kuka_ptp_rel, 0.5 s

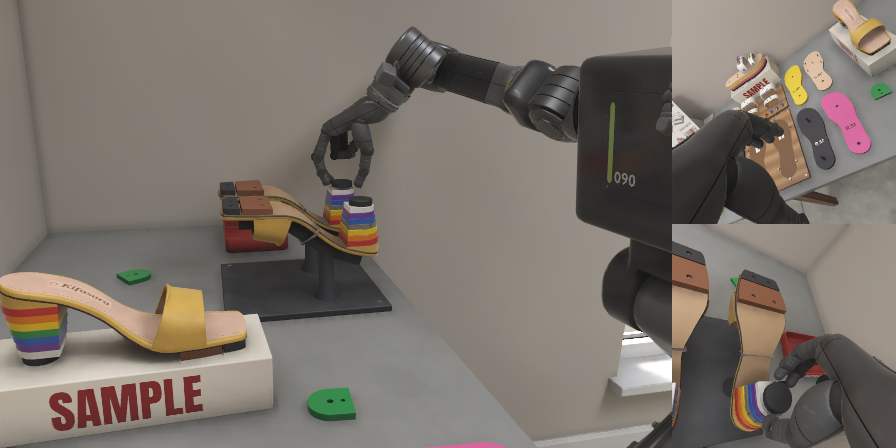R joints 136 75 -116 138 68 -96 97, 389 -334 166, 2 0 -100, 78 -62 2, 38, tips 15 20 124, 24 73 125, 6 73 125, -10 40 66, -22 39 60. L joints 120 71 -58 133 100 -107 63, 324 264 315, 0 0 -100, -100 0 0, 96, tips 15 12 123, 21 -106 124, 4 -106 125, -13 -107 122, -28 -104 102. Torso joints 215. Base. Camera 708 534 343, -32 -91 -27, -94 33 1

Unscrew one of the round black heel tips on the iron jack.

R: PTP_REL {A1 -0.74, A2 -6.90, A3 -1.13, A4 -3.22, A5 5.13, A6 -6.48, A7 15.99}
R: GRIP(14.7)
R: SET_thumb({thumb_x 0.0, thumb_y 2.0, thumb_z 0.1})
R: SET_index({index_x -0.8, index_y -1.4, index_z 0.2})
R: SET_middle({middle_x 0.0, middle_y -1.7, middle_z 0.4})
L: PTP_REL {A1 0.12, A2 -0.06, A3 0.05, A4 0.04, A5 0.10, A6 -0.09, A7 0.11}
